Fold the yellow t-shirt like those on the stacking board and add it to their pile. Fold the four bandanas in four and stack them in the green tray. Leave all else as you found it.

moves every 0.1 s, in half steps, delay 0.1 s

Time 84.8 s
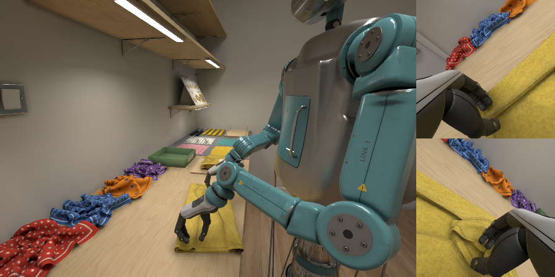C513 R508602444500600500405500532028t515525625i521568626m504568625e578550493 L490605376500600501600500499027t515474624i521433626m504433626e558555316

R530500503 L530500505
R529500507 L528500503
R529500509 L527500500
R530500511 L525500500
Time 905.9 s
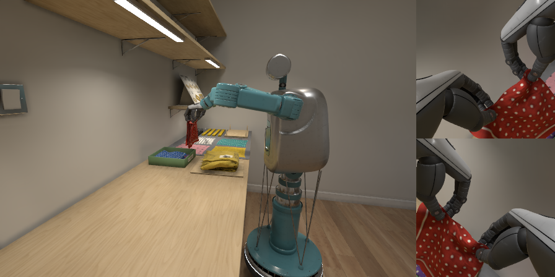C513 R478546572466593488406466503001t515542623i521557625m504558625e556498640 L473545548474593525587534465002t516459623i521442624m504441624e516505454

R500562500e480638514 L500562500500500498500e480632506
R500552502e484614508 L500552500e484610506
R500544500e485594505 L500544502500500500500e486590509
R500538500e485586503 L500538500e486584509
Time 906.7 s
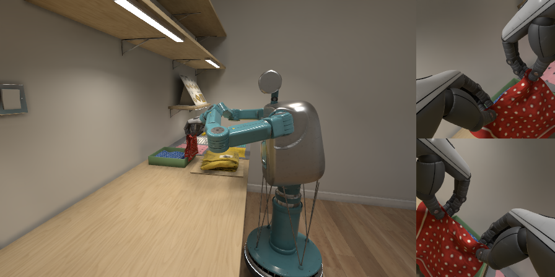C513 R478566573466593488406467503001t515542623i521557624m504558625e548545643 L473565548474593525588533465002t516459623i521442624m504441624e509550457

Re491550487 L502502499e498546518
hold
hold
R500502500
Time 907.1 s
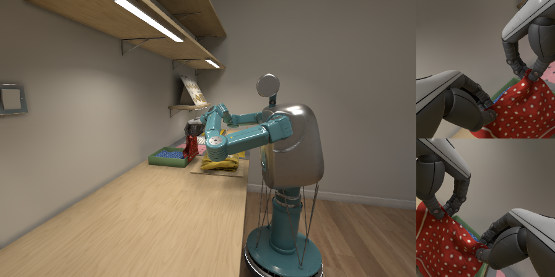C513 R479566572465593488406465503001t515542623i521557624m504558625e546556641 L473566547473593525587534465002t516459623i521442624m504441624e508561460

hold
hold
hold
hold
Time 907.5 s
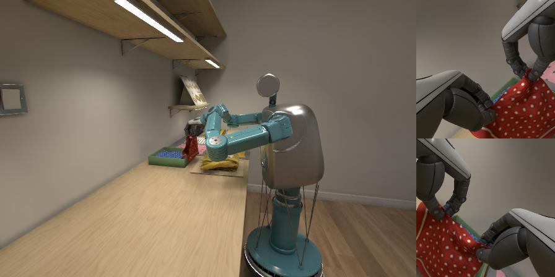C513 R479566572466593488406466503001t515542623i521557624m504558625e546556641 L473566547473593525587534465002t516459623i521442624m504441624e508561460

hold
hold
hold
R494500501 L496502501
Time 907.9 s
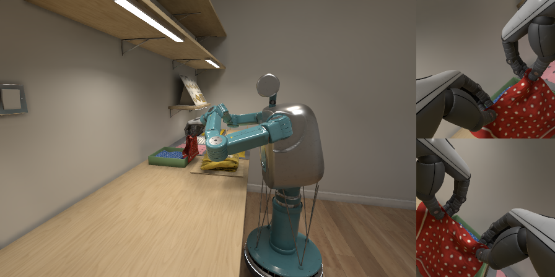C513 R478566572466593488406466503001t515542623i521557624m504558625e546556641 L473566547474593525587534465002t516459623i521442624m504441624e508561460

R489502504 L489502504
R480502506 L482502506
R474504506 L476502507
R468504507 L468506507501498502500
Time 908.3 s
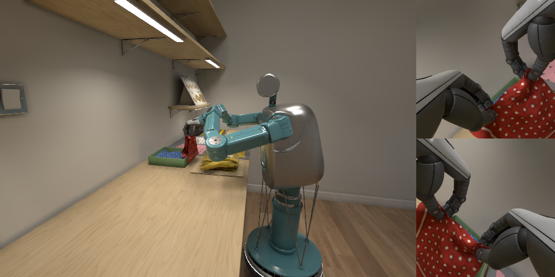C513 R475567573466593488406466503001t515542623i521557625m504558625e546556641 L470566548474593525587534465002t516459623i521442624m504441624e508561461

R463506510 L463508508
R461508509500500502500 L461510509
R459510509 L461510509
R459512509 L461512509
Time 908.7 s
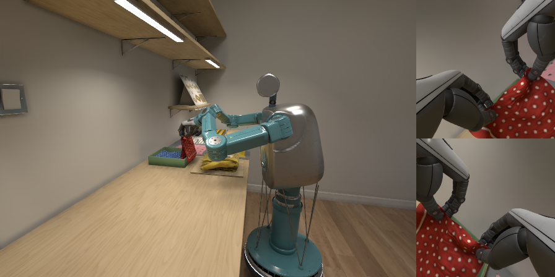C513 R468568575465593487406465503001t515542623i521557625m504558625e545557639 L462568550473593525587535466002t516459623i521442624m504441624e508561462

R461514509 L463514508502498500500
R463516508 L463516508
R463518508 L463520508
R465522508 L463522508
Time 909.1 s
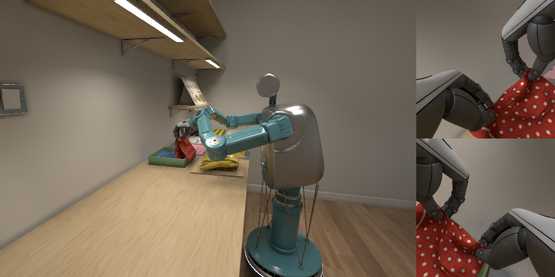C513 R460571577465593487406465503001t515542623i521557625m504558625e543558637 L455571552472593525588535467002t516459623i521442624m504441624e508562465

R465524508 L466524506
R468524507 L468524507
R468524505 L466524506500500502500e500500510
R468524507 L466524506
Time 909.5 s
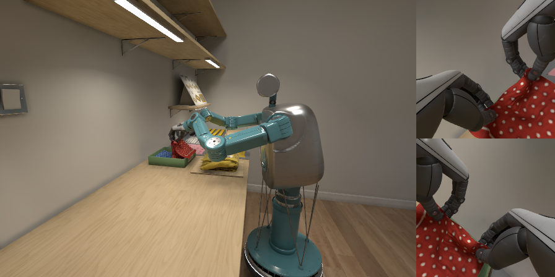C513 R452576578465593487406465503001t515542623i521557625m504558625e542559634 L447576553472593525588535467002t516459623i521442624m504441624e508564467

R466524506 L468522507
R466526506 L468524507
R465526508 L466524506500500498500
R468524507500498500500e491498486 L466524506
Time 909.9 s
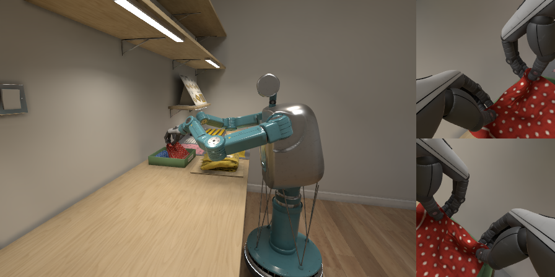C513 R445581579465593487406465503001t515542623i521557625m504558625e541561631 L440581554472593525587535467002t516459623i521442624m504441624e508564470

R468524507e489496485 L468524507
R468524507500500500500 L468526507500500500500
R468526507 L468526507
R468528507500500498500 L468526507
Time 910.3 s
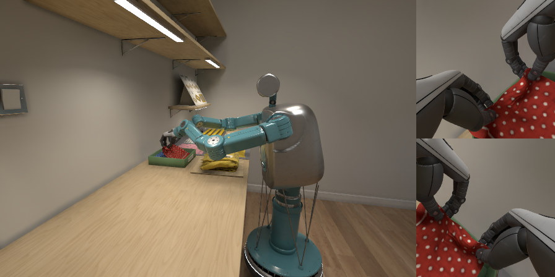C513 R439586581466593487406466503001t515542623i521557625m504558625e538561627 L434586556473593525588534467002t516459623i521442624m504441624e507564475

R470528505 L470528505500500498500
R470528505 L470530505
R472530506498502500500 L472528506499500498500
R476528505499502498500 L476526507
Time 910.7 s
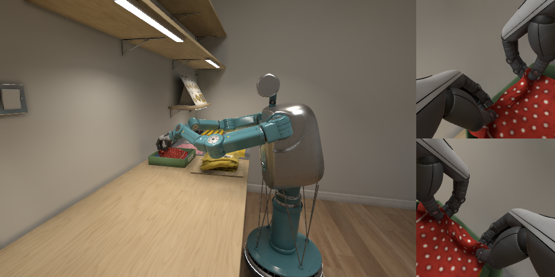C513 R432592582467593487406467503001t515542623i521557625m504558625e536561622 L427592557475593525588533467002t516459623i521442624m504441624e507564480

R480524506 L479524503
R485516503 L485518503
R489512502 L491512502
hold
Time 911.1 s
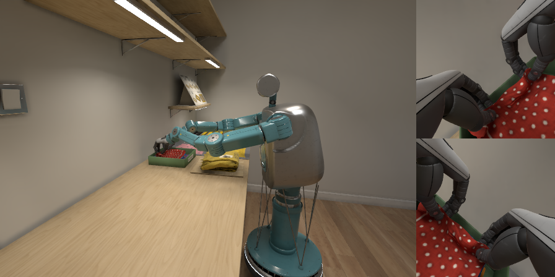C513 R428597583468594487405468503001t515542623i521557625m504558625e534561617 L423597558475594525588532466002t516459623i521442624m504442624e508563486

L498502500
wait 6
Rt501506498 Li499505499
R498498501t501501499i500497499m500498499 L498498500t500495498
Rt500494501i500502500m500501500 Lt500496499i500504499m500502500
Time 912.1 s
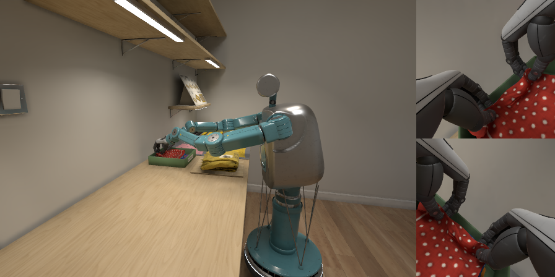C513 R428597583468594487405468503001t515542623i521557625m504558625e534561616 L423597558475594525588532466002t516459623i521442625m504442624e508563486

R498496500t500492502i500503501m500502501 L498496501t499501500i500502499m500501500
R498496500t500490502i500506501m500505501 Lt499507501i500497500m500497500
R498494500t500494501i500504501 L500496500t499509502i500495501m500496501
Rt500495500i500504500m500504500 L500494500t499511501i500493501m500494501
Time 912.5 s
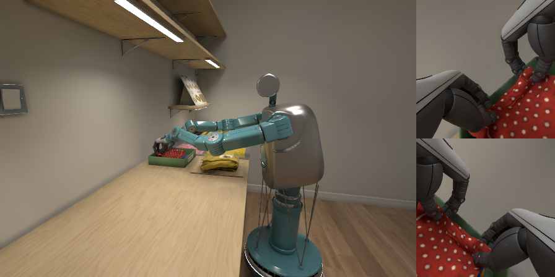C513 R427596583468594487405468503013t515533624i521561625m504561625e534561616 L422597558475594525588532466007t516462623i521442624m504441624e508563487

R500494500 L498492500t499507501
R500494500t500496500i500504500m500504500 L498494501t500505500i500496500m500496500
R498492501m500503500 L498494501
R498492501t500496500i500504500m500504500 L500492500t500503500i500497500m500497500
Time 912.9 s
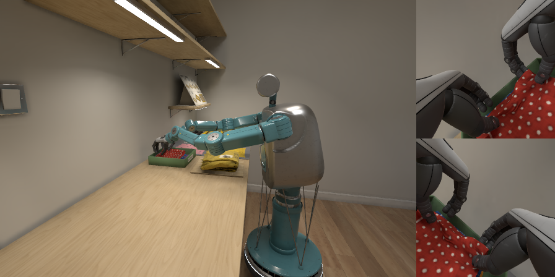C513 R427595583468594487405468503021t515529624i521565625m504565625e534560616 L422595558475594525588532466021t515471624i521435625m504435625e508562487

R498492500 L500490500t500503500
R500494500 Li500498500m500498500
hold
L500500500
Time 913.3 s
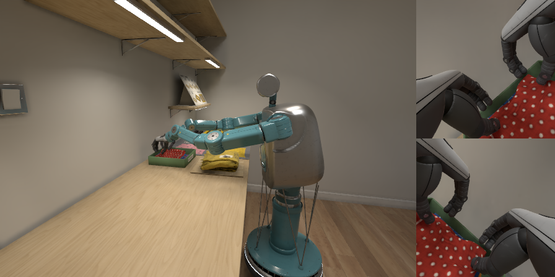C513 R427594583468594487405468503027t515526624i521568625m504568625e533560615 L422594558475594525588533466027t515474624i521432625m504432625e507562487

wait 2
R500494500 L500494500
R500484500 L500484500
R504472499500498500500 L502472499
R506462499 L507462497500500498500
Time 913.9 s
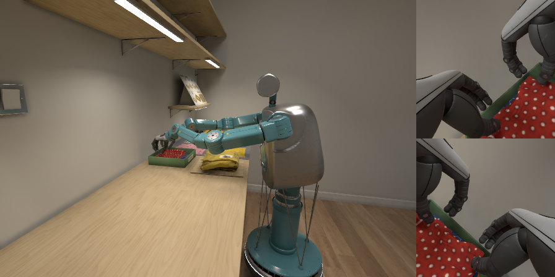C513 R427592583468594487405468503027t515526624i521568625m504568625e533559616 L422592558475594525588532466027t515474624i521432625m504432625e507561487

R511452498 L511452496e492476484
R515448499500500498500t500497500i500503500m500503500 L514446493499500498500t500503500i500497500m500497500
R523448499499500494500 L521448491497500493500
R529450499498500489500e501468521 L527450490498500489500
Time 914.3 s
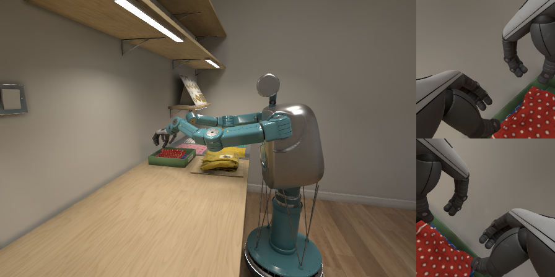C513 R430582583469594487405469503030t515525624i521569625m504569625e533556619 L425582557476594524589531466030t515475624i521431625m504431625e506557484

R533454498497500487500 L533452491498500489500
R538456495497500487500 L537456490498500489500
R542460496496500489500 L540460487496500489500
R544462496498500489500 L543462485497500487500
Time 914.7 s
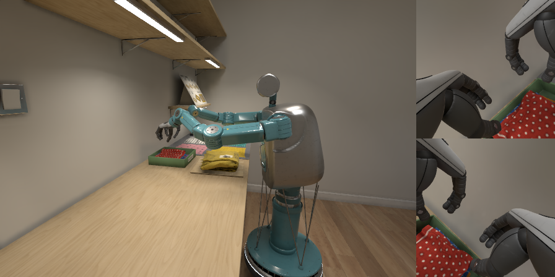C513 R437572582476596485403477503033t515523624i521571625m504571625e534550623 L432572555484596523591524466033t515477624i521429625m504429625e505553480

R546464499499500487500 L543464483497500487500
R548466499497500487500t500497500i500502500m500503500 L543468482497500487500t500503500i500498500m500498500
R549470503497500485500t500495500i500504500m500504500 L542470479497500485500t500505500i500496500m500496500
R548472505496500483500 L542472477497500485500t500504500
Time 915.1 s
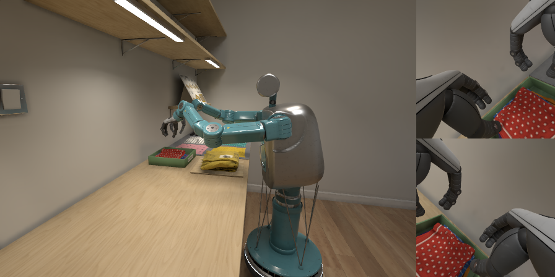C513 R447565582485597484401485504035t515522624i521572625m504572625e536547627 L441565551492597521593515466035t515478624i521428625m504428625e504550476

R544476504497500485500 L538476478497500485500
R538482505497498487500 L533482481497500487500
R528488505498498491500 L526488488498500489500
R518492504499500494500 L517492490497500493500
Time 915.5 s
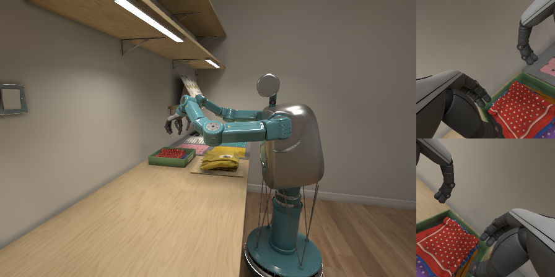C513 R456561582493598482400494503041t515518624i521575625m504575626e537544631 L449561547501598520594506466041t515481624i521425625m504425625e504547472

R510496500
hold
hold
hold
hold
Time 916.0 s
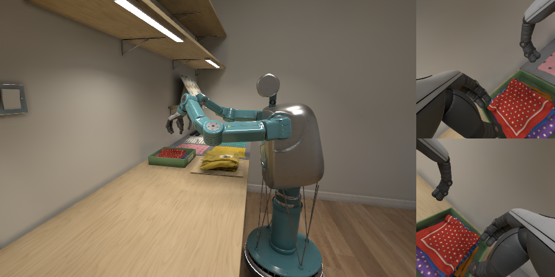C513 R458560583496598481400497503042t515518624i521575625m504575626e538544632 L451560546504598519594503466041t515481624i521425625m504425625e504547472

hold
R499500498
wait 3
L500498500
R500488500e501496494 L502488500e503494503
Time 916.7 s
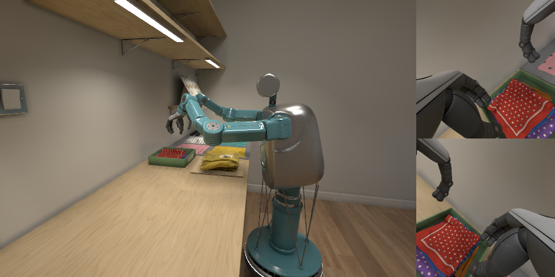C513 R458560583496598482400497503042t515518624i521575625m504575626e538543632 L451560546504598519594503466041t515481624i521425625m504425625e504547472

R502472500e503490486 L502472499e510486511
R504454499e506480477 L504456499501500502500e514476518
R504446499e506472473 L504444501e517468523
R502446499500500500500e506468473 L502446500e517462523
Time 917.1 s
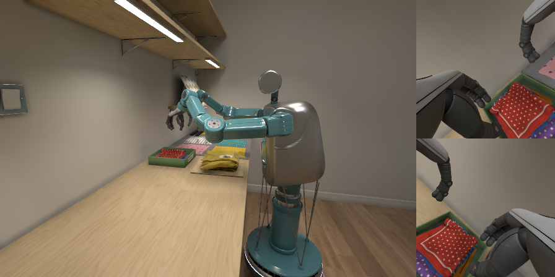C513 R459552583496598481400496503042t515518624i521575625m504575626e538541629 L451553546503598519594504466041t515481624i521425625m504425625e506544474

R500454500e507466477 L500456500e516462518
R498458501e507466479 L498458500e517462516
R498462500e507466479 L500462500e517462516
R500462500e509466480 L498460500e517460516
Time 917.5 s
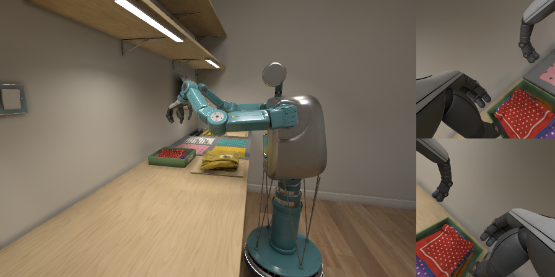C513 R459542583496598481400497503042t515518624i521575625m504575626e539534624 L451542546503598519594504466041t515481624i521425625m504425625e509536478

R498462500e509464478 L500460502e516460518
R498466501e507468477 L498466500500500498500e518464519
R498478500e507478477 L498480501e516474518
R498494500e504494482 Le511492515
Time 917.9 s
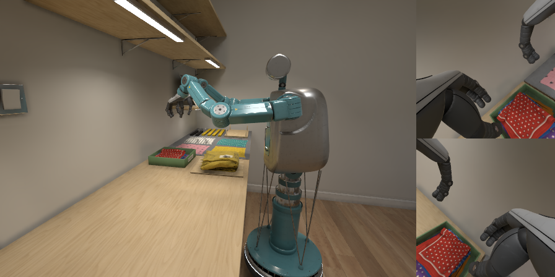C513 R459535583496598481400497503042t515518624i521575625m504575626e541526619 L451535546504598519594503466041t515481624i521425625m504425625e513528481

Re500504490 L498502501
R498502501 L498502500498500500500
R500498500500500500500
hold
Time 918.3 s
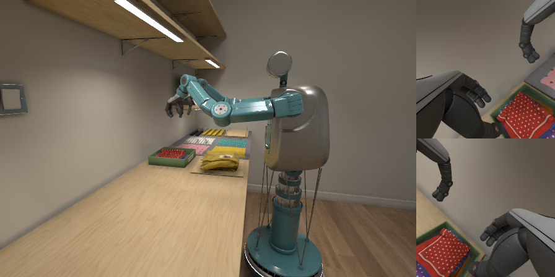C513 R458535583496598481400497504042t515518624i521575625m504575626e542526616 L451535546504598519594503466041t515481624i521425625m504425625e514527483

hold
R504500499t500495500i500506500m500506500 L505500497t500506500i500494500m500494500
R513502497500500498500t500490500i500511500m500511500 L514502491t500511500i500489500m500489500
R529504492500502498500 L528504484498498500500
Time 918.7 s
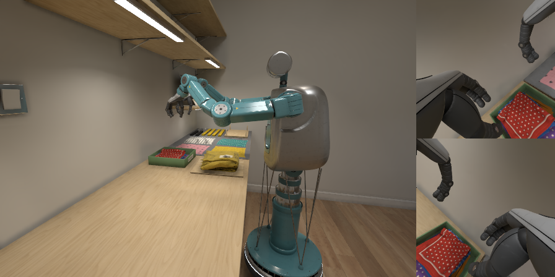C513 R459535583496598481400497503047t515516624i521578625m504578626e542526617 L452535546504598519594503465047t515484624i521422625m504422626e514527483

R544506488501502496500 L540506479497498497500
R557508485503502497500 L554508474497498497500e500518455
R566510481503504495500 L564510466497498495500e501520445
R573510478502504492500 L571512461495496495500e506524450
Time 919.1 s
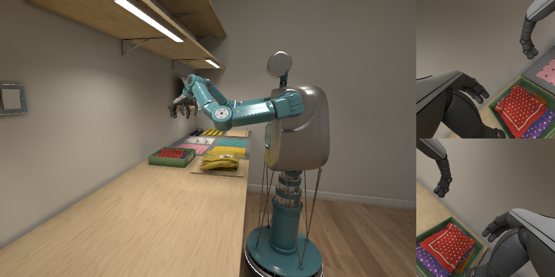C513 R469537580498598483400499505062t515509624i521586625m504585625e544531620 L461536541505598517594501467062t515492624i521415625m504414625e515531477

R575510477502502492500 L573512462495496495500e510526459
R577510479501502494500e513512522 L572510464495498495500e509516455
R577512479502504492500e515498532 L572512464495498495500e507502444
R575512479502504492500e512486536 L573512462495498495500e507488438
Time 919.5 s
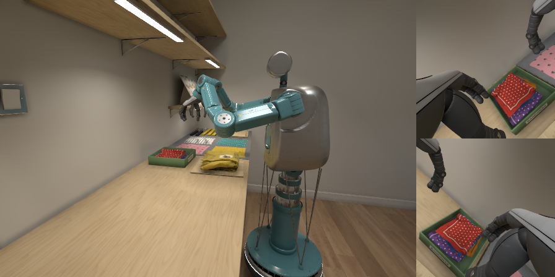C513 R485539576501599484400502508062t515509624i521586625m504586625e547536623 L476539533507599514595498469063t515492624i521414625m504414625e516536466

R575510479504502493500e513478534 L573510462495496495500e507478436
R575512477504502493500e511474531 L575510462495496495500e509474438
R575510479502504492500e510468529 L572510464495498495500e510468439
R571510480501504494500e507470522 L568512465496498493500e511468445
